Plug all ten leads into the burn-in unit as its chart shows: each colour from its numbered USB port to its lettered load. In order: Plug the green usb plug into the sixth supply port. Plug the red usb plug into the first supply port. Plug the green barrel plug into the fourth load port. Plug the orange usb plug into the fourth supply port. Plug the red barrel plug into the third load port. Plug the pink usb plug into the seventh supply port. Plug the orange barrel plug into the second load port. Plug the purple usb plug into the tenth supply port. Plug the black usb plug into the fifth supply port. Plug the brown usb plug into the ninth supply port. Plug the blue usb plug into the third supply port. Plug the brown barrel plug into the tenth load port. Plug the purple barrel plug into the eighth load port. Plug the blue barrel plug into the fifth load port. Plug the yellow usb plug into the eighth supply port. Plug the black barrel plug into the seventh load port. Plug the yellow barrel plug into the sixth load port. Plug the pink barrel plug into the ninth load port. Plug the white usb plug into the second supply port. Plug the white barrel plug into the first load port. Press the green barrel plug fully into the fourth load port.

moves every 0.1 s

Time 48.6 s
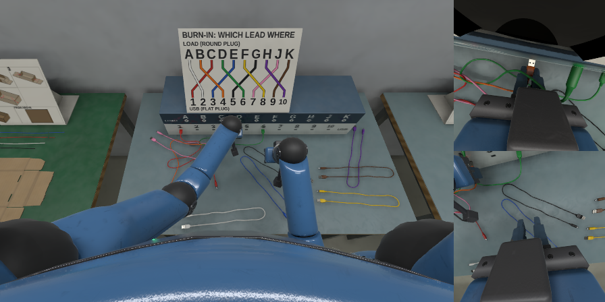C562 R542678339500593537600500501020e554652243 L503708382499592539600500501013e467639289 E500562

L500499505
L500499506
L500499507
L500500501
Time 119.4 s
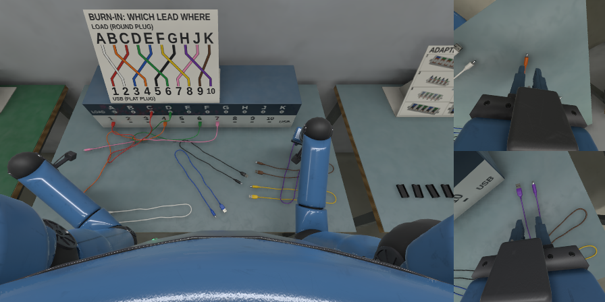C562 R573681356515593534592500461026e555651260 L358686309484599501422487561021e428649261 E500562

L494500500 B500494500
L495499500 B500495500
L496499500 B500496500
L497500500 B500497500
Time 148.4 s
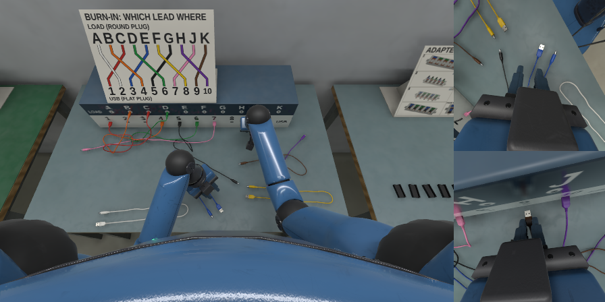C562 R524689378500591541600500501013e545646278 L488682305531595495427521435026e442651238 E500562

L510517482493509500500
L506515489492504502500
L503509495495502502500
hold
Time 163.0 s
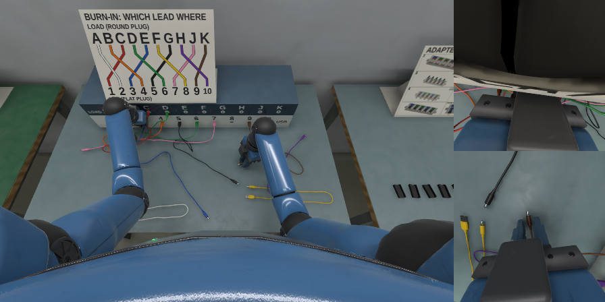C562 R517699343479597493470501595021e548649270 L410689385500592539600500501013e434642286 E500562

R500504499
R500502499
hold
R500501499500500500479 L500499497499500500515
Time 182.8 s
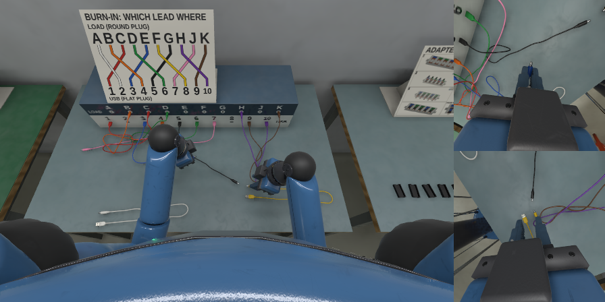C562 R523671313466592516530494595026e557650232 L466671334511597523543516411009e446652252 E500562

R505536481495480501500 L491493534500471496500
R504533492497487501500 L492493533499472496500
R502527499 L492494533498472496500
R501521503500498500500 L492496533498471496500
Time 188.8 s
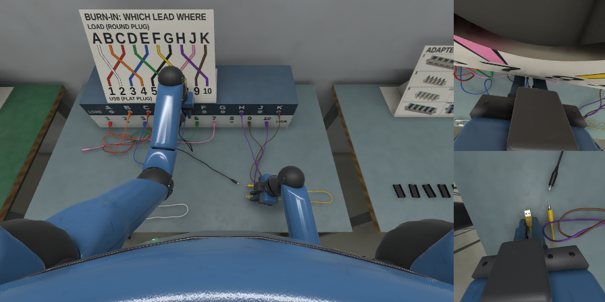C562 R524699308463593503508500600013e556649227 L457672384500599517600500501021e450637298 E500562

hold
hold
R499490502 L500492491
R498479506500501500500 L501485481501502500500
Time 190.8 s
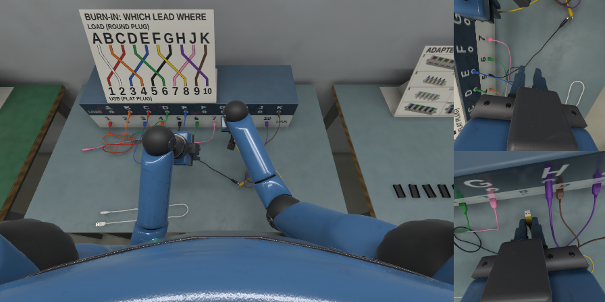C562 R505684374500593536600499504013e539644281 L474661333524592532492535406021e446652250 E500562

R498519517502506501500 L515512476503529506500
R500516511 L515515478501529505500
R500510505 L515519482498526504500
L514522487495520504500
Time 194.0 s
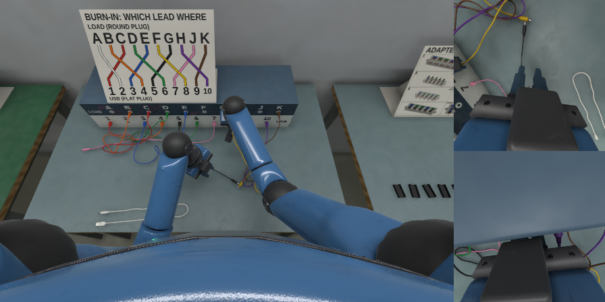C562 R505689385499593537600500500013e536640290 L483675324526596510446523419021e446652249 E500562

R500500498
R500500497
hold
hold
R500499499500500500500
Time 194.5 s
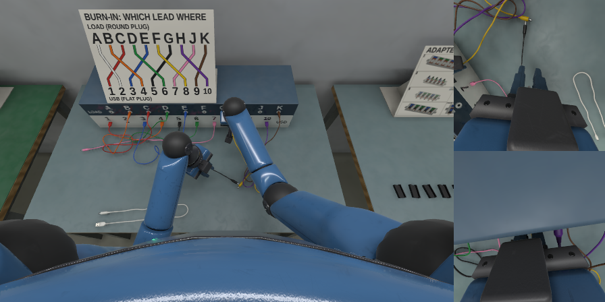C562 R505689384500592538600500500013e536640288 L483675324526596510446523419021e446652249 E500562

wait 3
R500499499500500500514
R500499499500500500513
hold
hold
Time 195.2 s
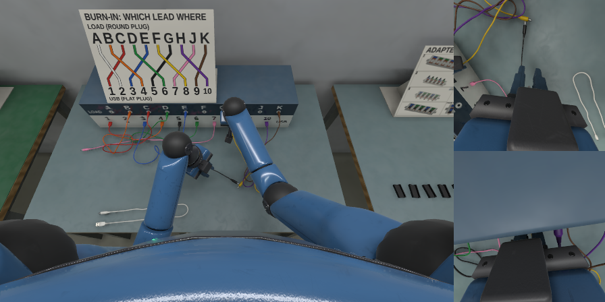C562 R505689384500592538600500500017e536640289 L483675324526596510446523419021e446652249 E500562

hold
hold
R500499499
R501491493
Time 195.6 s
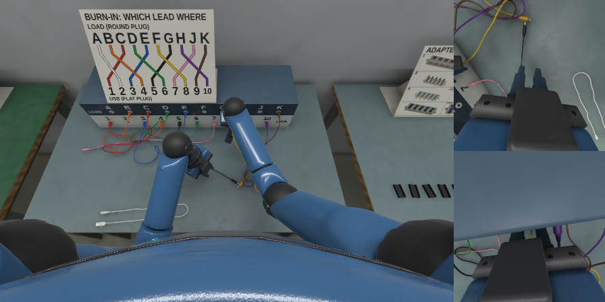C562 R505688384500592538600500500026e536640288 L483675324526596510446523419021e446652249 E500562

R502482487
R505474482
R510469478 L502500499
R516468475499500500500 L511503499
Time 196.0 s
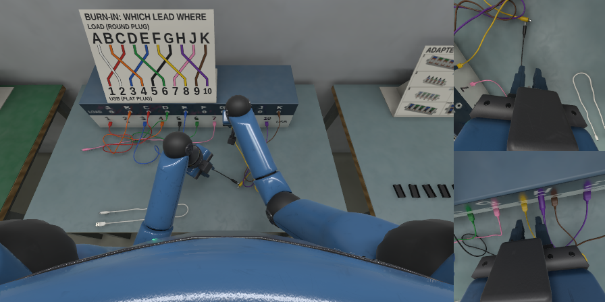C562 R508676375499592538600501501026e539643283 L484675324526596510446523419021e446652249 E500562

R523471472 L522506500498500501500
R530476472 L531509500494499502500
R536481473 L536512500489498503500
R540487474 L534514500488498503500
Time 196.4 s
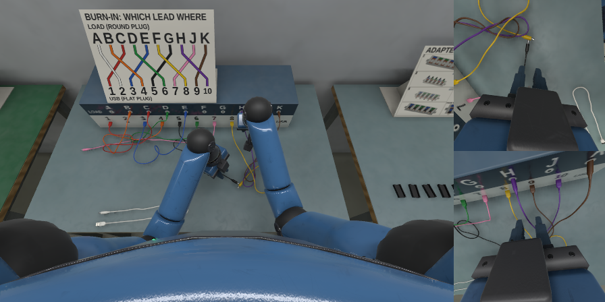C562 R519667365499592538600501501026e544647275 L496679324523597501447514417021e450651256 E500562

R542493476 L529514500490498502500
R544499479 L521514500492499502500
R545504481 L513513500494500502500
R543509485 L505507500
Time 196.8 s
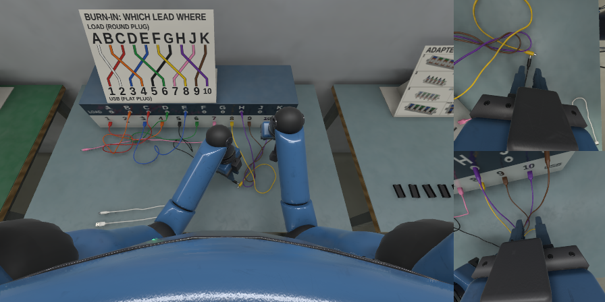C562 R541667354499593538600501501026e551650264 L506686324519597488448500415021e455650264 E500562

R538513490 L501502500
R531517496 L500500500500500500500
R525518500
R516517504
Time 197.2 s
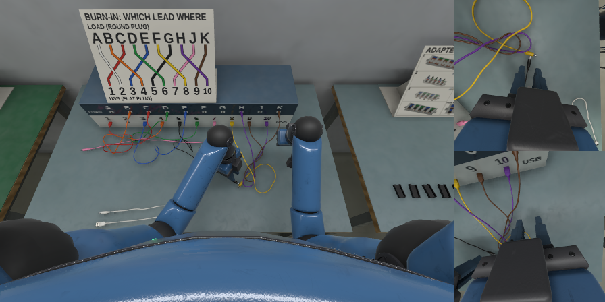C562 R554674353499593538600501501026e553651258 L506686324519597488448500415021e455650264 E500562

R508514507
R503508505
hold
R500500500
hold
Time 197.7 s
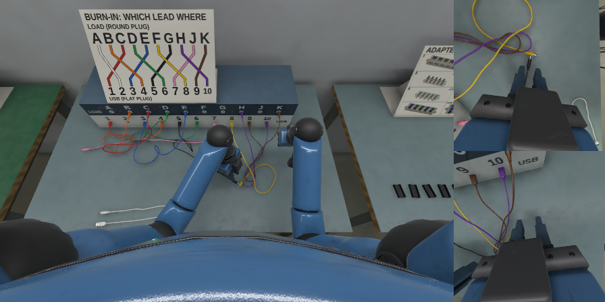C562 R555677355499593538600501500026e554651258 L506686324519597488448500415021e455650264 E500562

L500501499
L501511499
L501521499
L501524499500501500500
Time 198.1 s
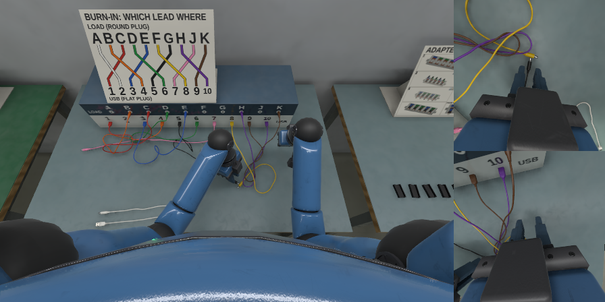C562 R555677355499593538600500500026e554651258 L506691324519597488448500415021e455650263 E500562

L501522499
L501516499
L500511499
L500507500
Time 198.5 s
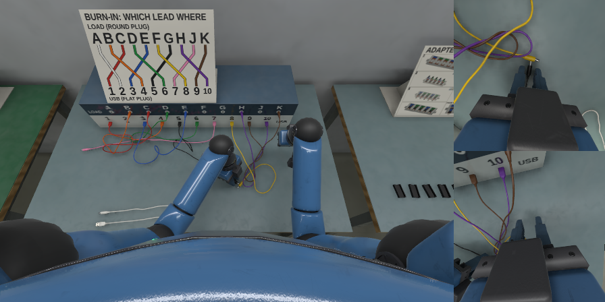C562 R555677355499593538600500500026e554651258 L506699323519597488447500415021e454650262 E500562

L500505500
hold
L500501500
L500501500500500500479
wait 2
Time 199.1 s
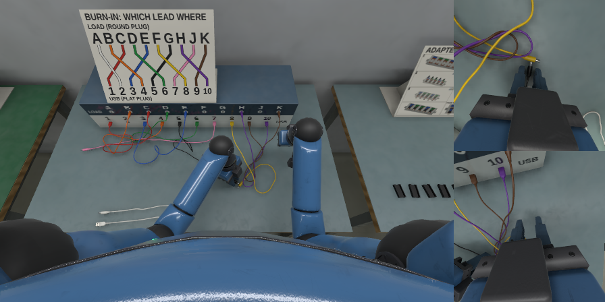C562 R555677355499593538600500500026e554651258 L506700324519597488447500415021e454650262 E500562

hold
hold
hold
hold
hold
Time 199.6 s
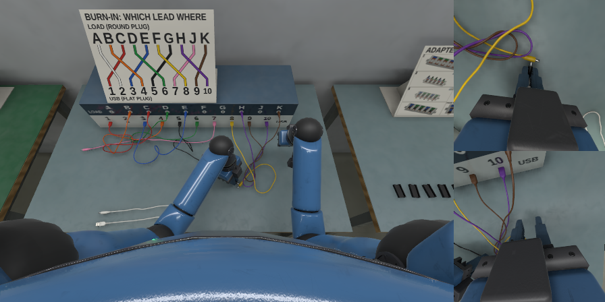C562 R555677355499593538600500500026e554651258 L506700324519597488447500415008e454650262 E500562

R492498493500500500495 L500490502
R483496486500498499500 L499478504500498500500
R479497483498489496500 L497470509500490501500
R479498484496479494500 L495468513500482503500
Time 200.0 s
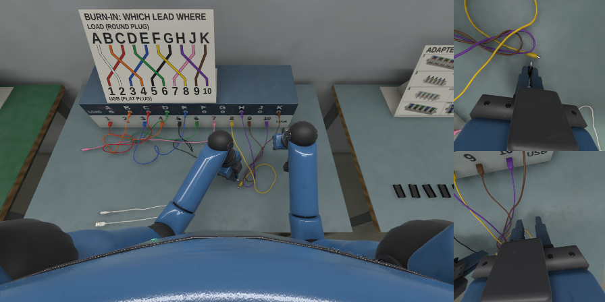C562 R549676350499593537600498508026e553652254 L506692326519598490453500412008e455650264 E500562

R482500486495474493500 L495472516500476504500
R485500488496472493500 L496477517501473503500
R487501489496471493500 L496480518502471502500
R487501489496471493500 L495481519503471502500
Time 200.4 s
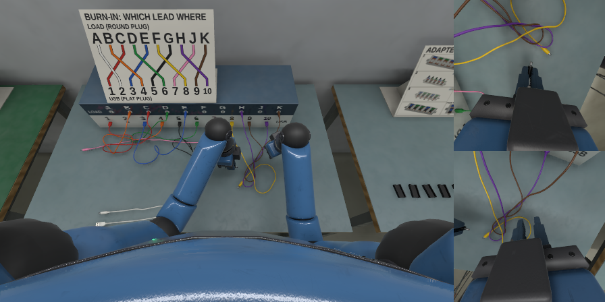C562 R542676344496595530587489548021e553652254 L504681333517598498491500400008e457649268 E500562

R486500489496471494500 L494482520503471501500
R486500490496471495500 L494484521502470500500
R487501490497471496500 L495485523501470500500
R487502490497471496500 L495487524501471501500
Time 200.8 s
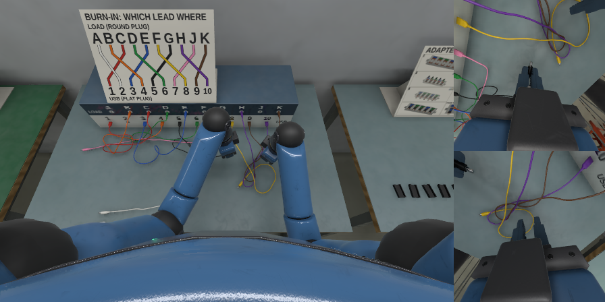C562 R537676340493597523561486578021e552652255 L501674341515599508530503405008e459647272 E500562

R487502489497470496500 L494488524501471500500
R487501489498470497500 L494490525501471500500
R486501489499471498500 L494491526500471500500
R487502490500471498500 L495492526500471499500
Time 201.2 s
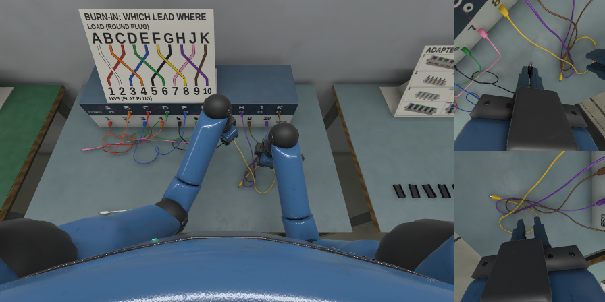C562 R531677335490598516520487597021e552652255 L499670352510598514569504427008e461645280 E500562

R487503490501470499500 L495494526500470499500
R487503489501470499500 L495497526500471500500
R487503489501471499500 L496499527501471499500
R487503489501471500500 L497501527503471498500
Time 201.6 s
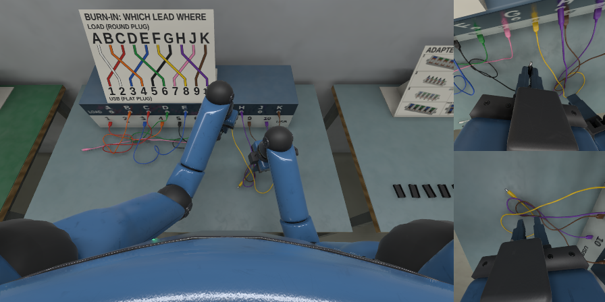C562 R524679330485598511469485594021e552652253 L496668365503598517595502470008e464640288 E500562

R487504490501470501500 L497505528504475497500
R487505490501470501500 L497508528504480497500
R486507488501471501500 L498509524502488499500
R485510488500474501500 L499508518501496500500
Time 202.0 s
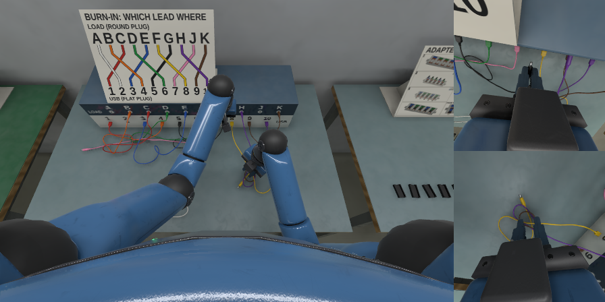C562 R519680326481598505435484574021e552652252 L495670376500598522600500499008e465637294 E500562

R488513490497484500500 L500505509
R491514493495493499500
R495508496497498499500
hold
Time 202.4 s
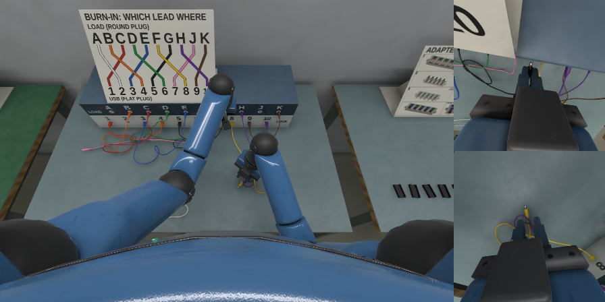C562 R514686322482598497421487560021e552652252 L495672380500597523600500500008e466636295 E500562

L500500500
R501500500
hold
L500499502
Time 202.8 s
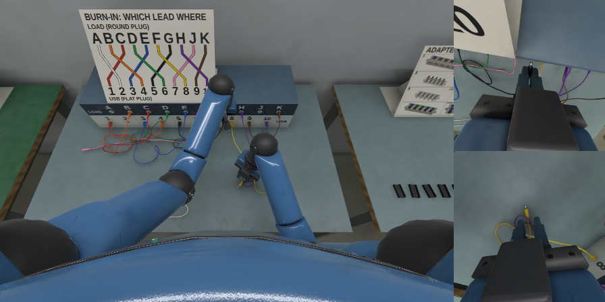C562 R514686322481598497421487560021e552652252 L495672380500597523600500500008e465636295 E500562

L500500504
L500500505
L500500505
L500499505500500499500
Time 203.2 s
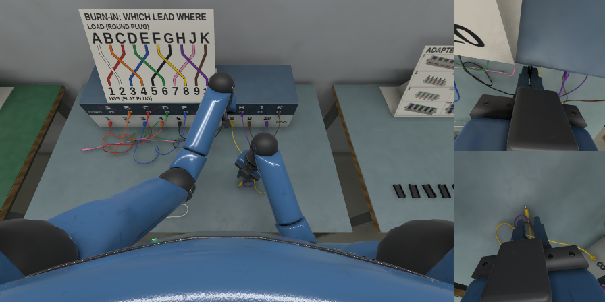C562 R514686322481598497421487560021e552652252 L495672382500597522600500500008e466635297 E500562

L500499505
L500500505
L500500505
L500500506
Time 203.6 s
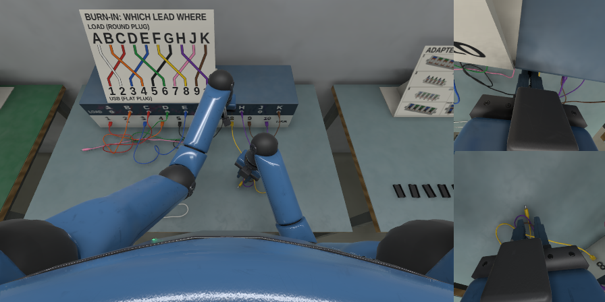C562 R514686322482598497421487560021e552652253 L495672384501598522600499500008e466634299 E500562

L500500507
L500500508
L500500510
L500500509
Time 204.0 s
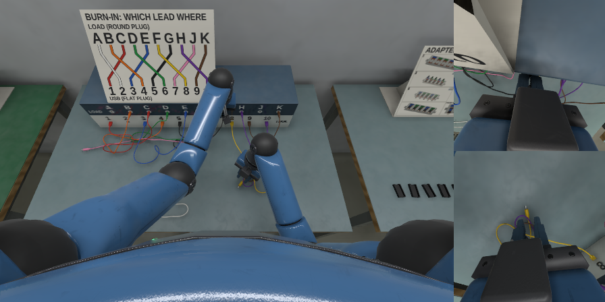C562 R514686323481598497421487560021e552652253 L495672386500598521600500500008e466632301 E500562

L500500505
L500500502
L500500500
L500500498
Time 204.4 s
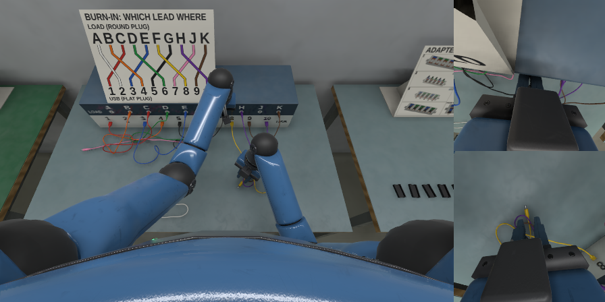C562 R514686322481598497421487560021e552652253 L495672385501598522600499500008e466633300 E500562

L500500497
hold
hold
R495502493500500500497
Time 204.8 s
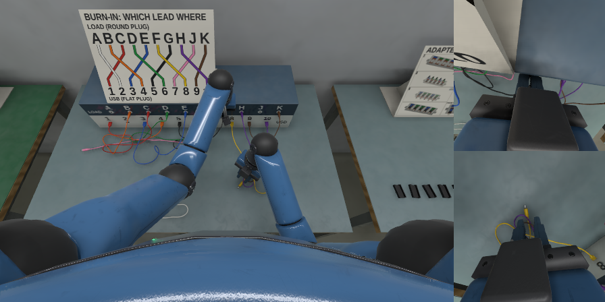C562 R514686322481598497421487560021e552652252 L495672385501597523600499500008e466633298 E500562

R490505486499500500500
R489511484495500498500
R490516485492499497500
R492518489491499497500
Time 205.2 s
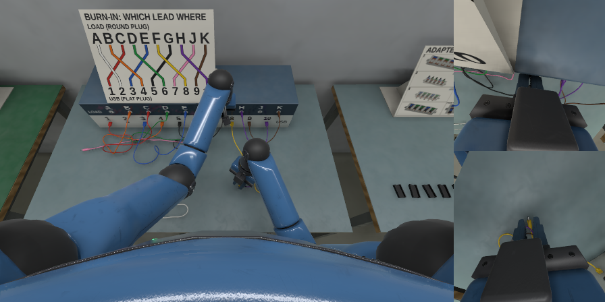C562 R510691316484598490420493560018e552652251 L495672385501597523600499500008e466633299 E500562

R495519492492500498500
R497517496495500499500
R500513500
R504508504
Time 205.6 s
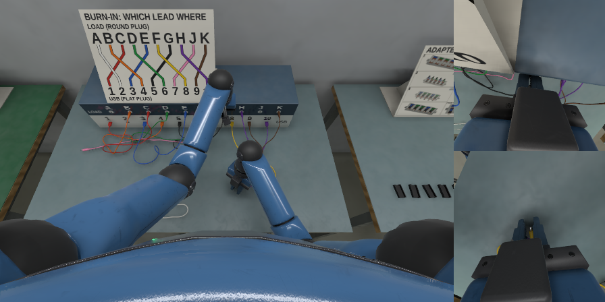C562 R509698314487597482420500560018e551652253 L495672384501597523600499500008e466633298 E500562

R507503508
R508500509
R508499510
R507500509
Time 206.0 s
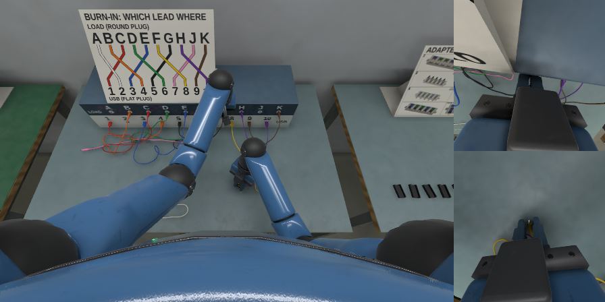C562 R512700319486597482420500560018e550651256 L495672385501597523600499500008e466633298 E500562

R506500507
R504499504
R502499503
hold
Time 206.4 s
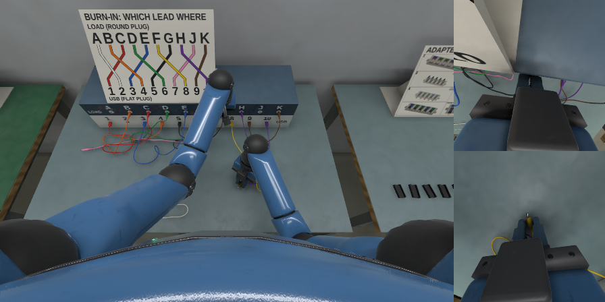C562 R514700321486597482420500560018e550651257 L495672385501597523600499500008e466633298 E500562

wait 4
R500499499
hold
R500499499
hold
hold
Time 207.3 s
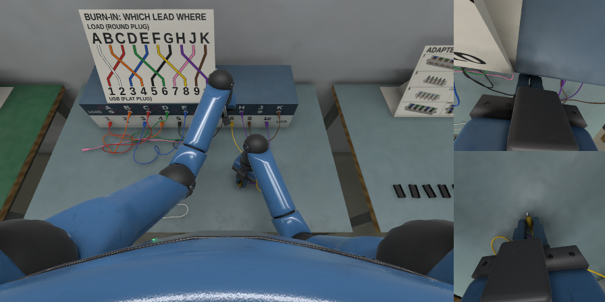C562 R514700321486597482420500560018e550651257 L495672385501597523600499500008e466633298 E500562

R500501500500498500500
R500502501500496500482
R500501500500497500500
R500501500
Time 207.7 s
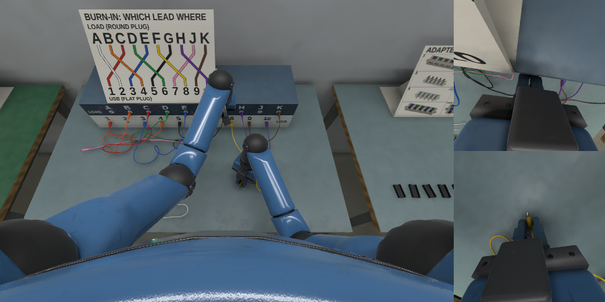C562 R514700322487597481418500557018e550651258 L495672385501597523600499500008e466633299 E500562

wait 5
L500499499500500500500
hold
hold
hold
L500500500
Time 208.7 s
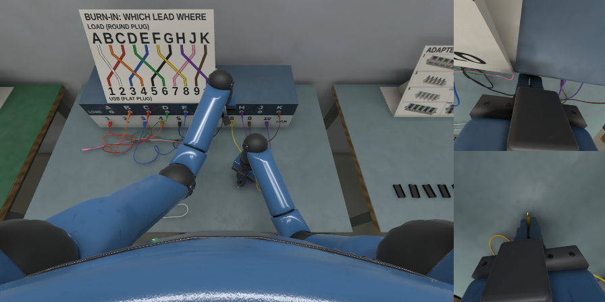C562 R514700322487597482418500557009e550651258 L495672385501597523600499500008e466633299 E500562

hold
hold
hold
L500500500500500500515
L500500500500500500513
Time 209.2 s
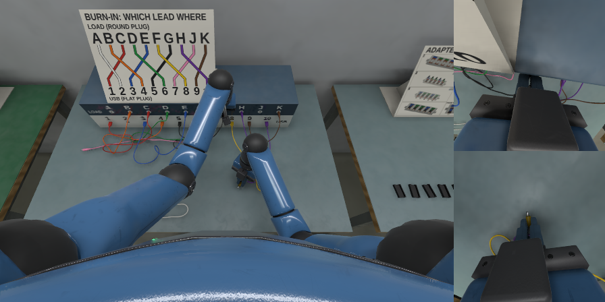C562 R514700322487597482418500557009e550651258 L495672385501597523600499500008e466633299 E500562

hold
hold
R500498500 L499498497
R499489501503500501500 L497491489499500500500
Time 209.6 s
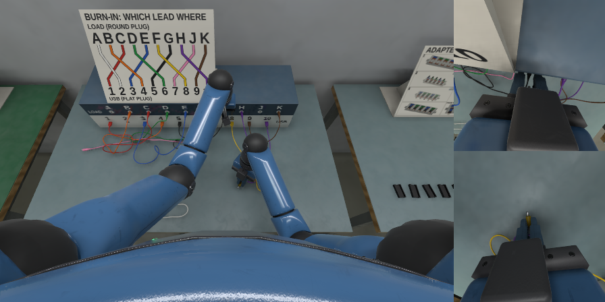C562 R514699322487597482418499557009e550651258 L495672384501597523600499500021e466634298 E500562

R496478505507502502500 L493484480499499500500
R491471509507510501500 L483481475500497500500
R487470512505518500500 L472480474501495499500
R485474514504524499500 L462483476503491498500
